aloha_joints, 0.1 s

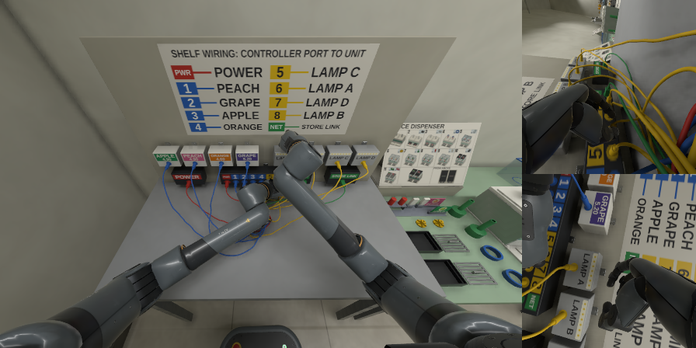R joints 25 20 -31 113 -19 -73 -17, 638 -152 256, 61 -61 -50, 74 66 11, 16, tips 17 24 107, 26 69 109, 6 44 75, -13 40 67. L joints 29 18 -53 91 8 -31 -23, 617 -94 64, 73 -5 -68, -11 97 -20, 7, tips 17 -30 124, 25 -63 125, 6 -44 75, -13 -41 67. Torso joints 704. Base. Camera 132 -2 622, 71 -2 -70, -3 -100 0
[0.503, 0.305, -0.921, 1.585, 0.138, -0.547, -0.405, 0.07, 0.017, -0.030, 0.124, 0.025, -0.063, 0.125, 0.006, -0.044, 0.075, -0.013, -0.041, 0.067, 0.438, 0.351, -0.544, 1.976, -0.338, -1.271, -0.293, 0.17, 0.017, 0.024, 0.107, 0.026, 0.069, 0.109, 0.006, 0.044, 0.075, -0.013, 0.040, 0.067, 0.704, 0.000, 0.000, 0.000]

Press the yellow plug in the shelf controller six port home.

[0.502, 0.302, -0.921, 1.574, 0.137, -0.537, -0.406, 0.07, 0.017, -0.030, 0.124, 0.025, -0.063, 0.125, 0.006, -0.044, 0.074, -0.013, -0.041, 0.067, 0.438, 0.351, -0.544, 1.976, -0.338, -1.271, -0.293, 0.17, 0.017, 0.023, 0.107, 0.026, 0.069, 0.110, 0.006, 0.044, 0.075, -0.013, 0.040, 0.068, 0.704, 0.000, 0.000, 0.000]
